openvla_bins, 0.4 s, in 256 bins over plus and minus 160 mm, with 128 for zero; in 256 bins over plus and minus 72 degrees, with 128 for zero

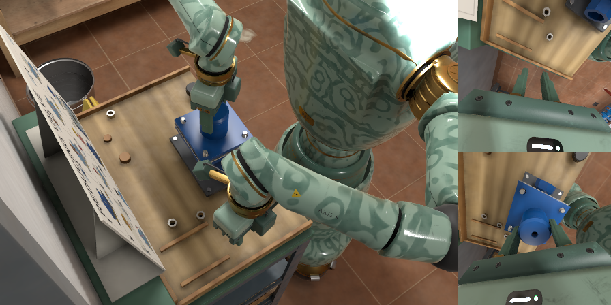R -29 -74 911, -4 53 85, 36 -78 50, 57. L 27 137 806, -3 54 84, 71 -58 40, 27. Base. Camera 898, 4 -53 -84

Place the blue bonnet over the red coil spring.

127 132 134 128 128 128 109 128 128 128 128 128 128 62 128 128 128
